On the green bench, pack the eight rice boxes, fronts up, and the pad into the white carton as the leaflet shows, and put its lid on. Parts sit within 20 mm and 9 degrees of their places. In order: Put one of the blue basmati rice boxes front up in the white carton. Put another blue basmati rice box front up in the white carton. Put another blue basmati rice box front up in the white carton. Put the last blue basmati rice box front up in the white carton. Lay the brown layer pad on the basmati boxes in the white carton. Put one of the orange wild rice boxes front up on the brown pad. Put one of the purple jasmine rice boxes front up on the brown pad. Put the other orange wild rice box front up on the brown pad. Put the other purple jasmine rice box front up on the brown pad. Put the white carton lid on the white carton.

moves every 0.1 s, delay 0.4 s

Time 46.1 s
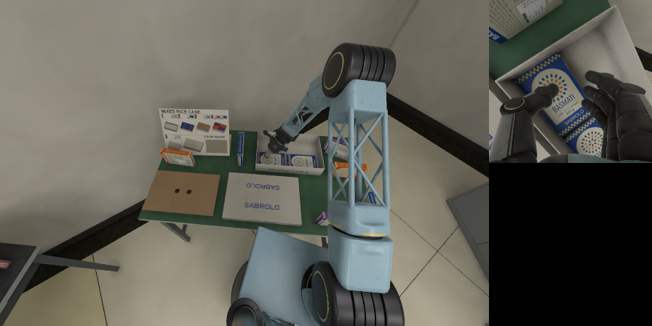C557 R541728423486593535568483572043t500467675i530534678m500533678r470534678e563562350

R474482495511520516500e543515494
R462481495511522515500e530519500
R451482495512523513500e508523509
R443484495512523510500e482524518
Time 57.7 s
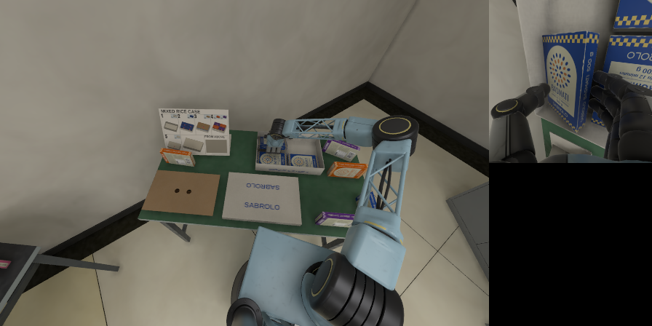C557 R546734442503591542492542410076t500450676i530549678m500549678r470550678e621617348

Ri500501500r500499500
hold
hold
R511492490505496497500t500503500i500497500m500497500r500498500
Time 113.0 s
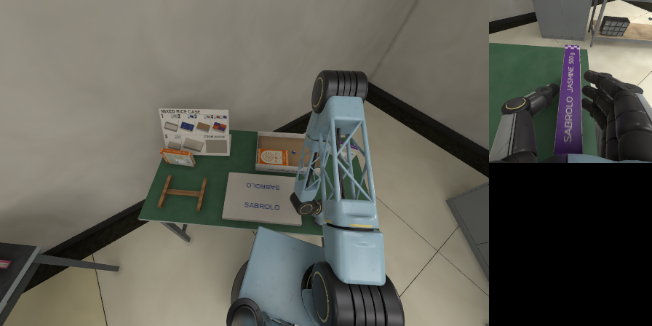C557 R618730318582557493491500400042t500467676i530532678m500532678r470532678e563582359

Rt500509500i500491500m500491500r500491500
Rt500511500i500489500m500489500r500489500
Rt500511500i500489500m500489500r500489500
Rt500504498i500499499m500499499r500499499
Rt500512494i500496497m500496497r500496497
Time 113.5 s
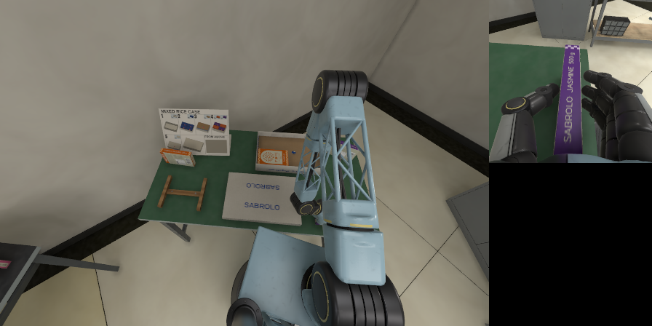C557 R618730318582557493491500400039t500468676i530530678m500530678r470530678e563582359

R501502500t500521490i500491495m500492495r500492495
Rm500490496
Rt500520493i500488497m500488497r500489497
R499500501t500520493
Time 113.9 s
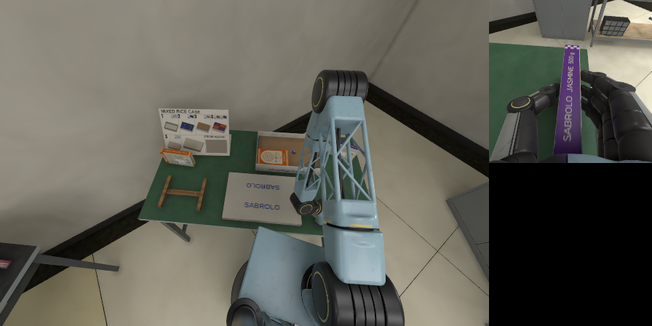C557 R618730318582557493491500400027t500473677i530524679m500523679r470523679e563582359

R496495508e500487495
R492490517501500500500e497478492
R487485528502500500500e491471489
R482481535502500499500e488469487
R479479544503500499500
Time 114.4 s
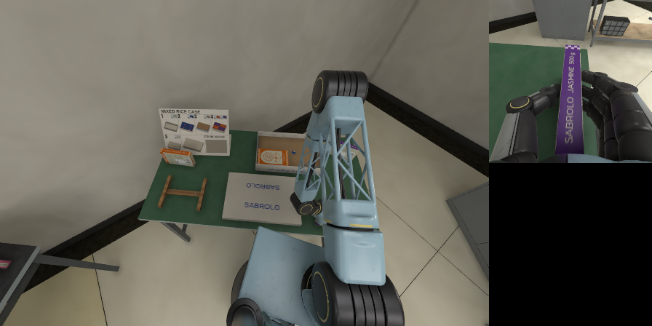C557 R618730318582557493491500400026t500475675i530524678m500524678r470524678e563582359

R476479549503500500500
R475478552504500500500
R475478552504500499500
R475478552505500499500
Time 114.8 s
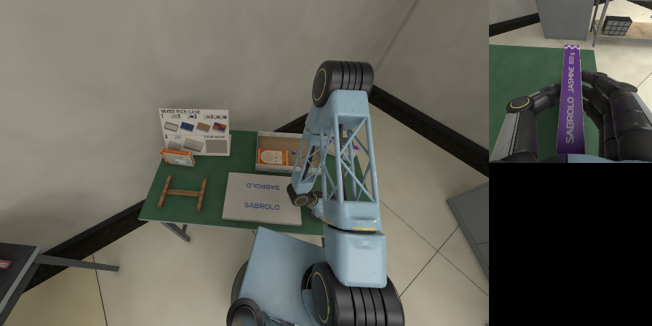C557 R614725327582557494491502400026t500475675i530524678m500524678r470524678e560572356

R475479553506500499500e491484490
R474480553507499499500e491487491
R473481552508499499500
R471486552511499499500
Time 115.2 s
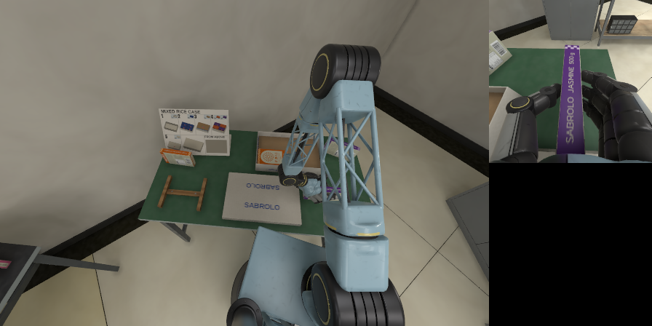C557 R602714350582557496490507401026t500475675i530524678m500524678r470524678e555561350

R470492553512500499500
R469498553511500499500
R468500553509499499500
R468501553507499499500e486518509
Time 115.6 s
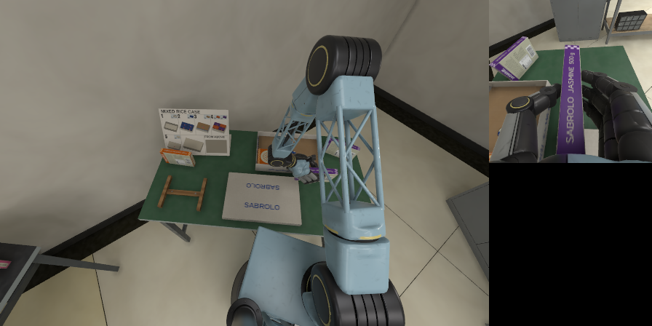C557 R593707370583556501491515402026t500475675i530524678m500524678r470524678e550556346

R468501553505499499500
R469501554505499500500
R468501554505499500500
R468501553504499500500
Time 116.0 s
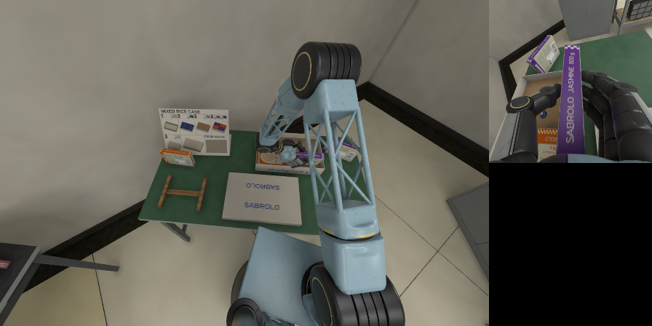C557 R580703393583555508490530405026t500475675i530524678m500524678r470524678e542561348

R470501551504498500500
R473502547504498500500e488528509
R476502542
R481503535503499499500
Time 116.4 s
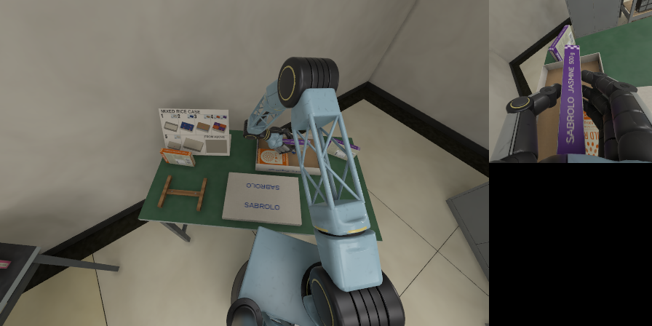C557 R565703419584553512490537408026t500475675i530524678m500524678r470524678e536572353

R484504528
R491503515
R497501505
hold
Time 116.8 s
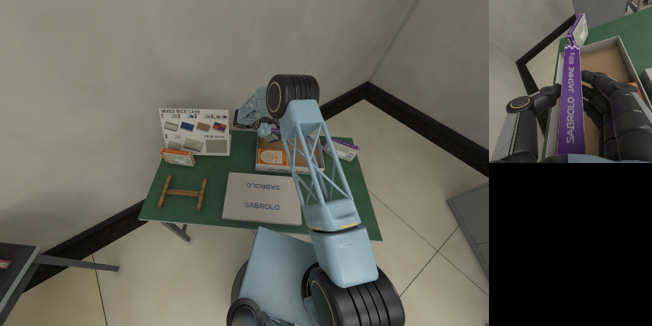C557 R553704439584553514491540409026t500475675i530524678m500524678r470524678e531585358

hold
R500506502501500501500
R499513504500501502500
R498518504
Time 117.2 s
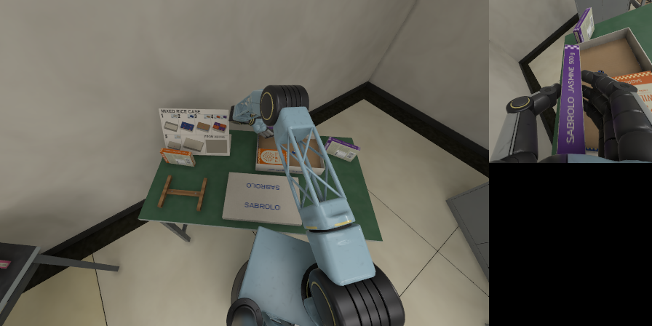C557 R549705447584552515491542409026t500475675i530524678m500524678r470524678e528592359

R497520504
R497519505
R497518505
R498514504
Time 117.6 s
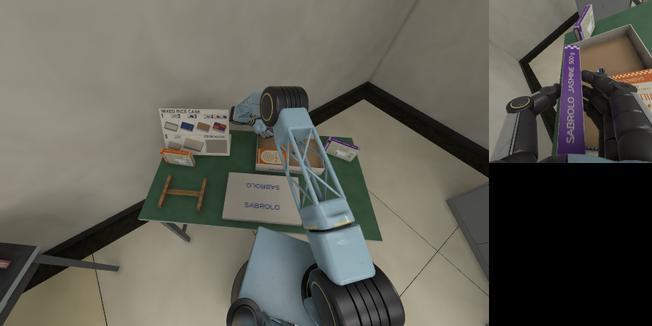C557 R548708448583553515490542410026t500475675i530524678m500524678r470524678e528595360

R498511502
R499507501
R500505499
R500502500
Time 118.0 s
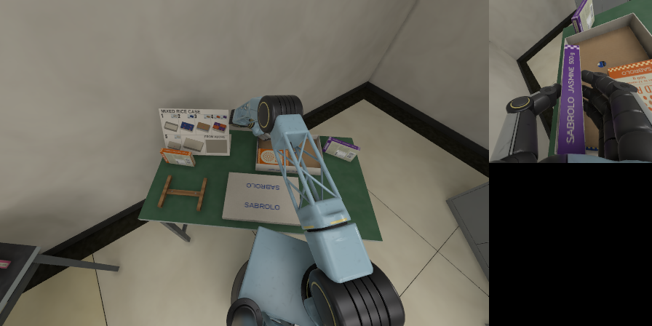C557 R547716450583553515490541409026t500475675i530524678m500524678r470524678e526604361

hold
hold
R500499499
R500500499t500514495i500491497m500491497r500491497
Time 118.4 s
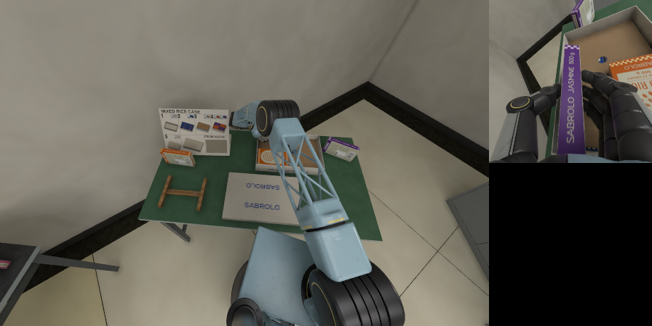C557 R547720450583553515490541409026t500475675i530524678m500524678r470524678e525607362

Rt500505498i500497499m500497499r500497499
R500500500t500499500i500501500m500501500r500501500
hold
R500500500t500499500i500501500m500501500r500501500
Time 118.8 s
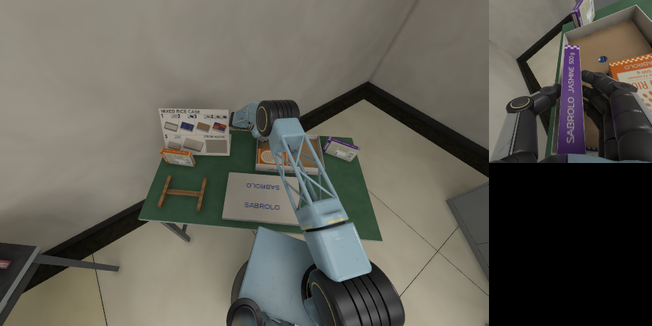C557 R547720451583553515490541409026t500475675i530524678m500524678r470524678e525607362

Ri500501500
Rt500497500i500503500m500503500r500503500
Rt500493500i500507500m500507500r500507500
Rt500489500i500509499m500511499r500510499
Rt500488500i500511499m500511499r500511499
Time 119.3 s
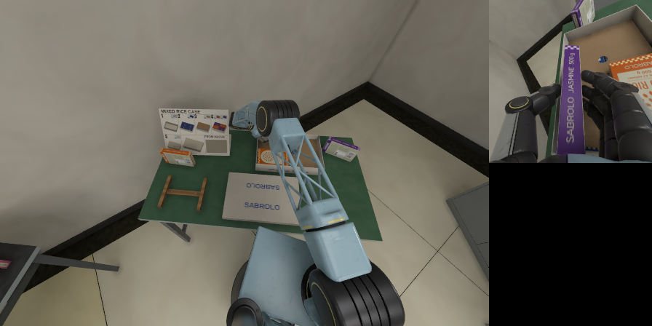C557 R547720451583553515490542410030t500473675i530526678m500526678r470526678e525607362

Rt500487500i500513499m500511500r500511500
Rt500488500i500515499m500510500r500511500
Rt500489500i500511500m500510500r500512500
Ri500505500r500510500
